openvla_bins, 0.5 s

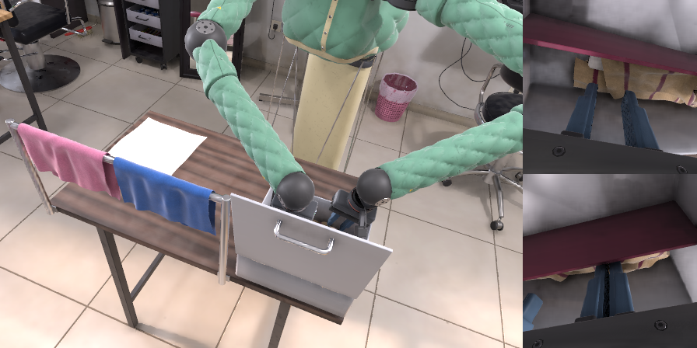R 91 120 1066, 6 39 92, -93 -31 19, 3. L 212 140 1065, -28 53 80, -90 -44 -3, 27. Camera 1653, 10 -72 -69

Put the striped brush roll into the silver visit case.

128 128 128 128 128 128 13 123 140 142 130 118 102 63
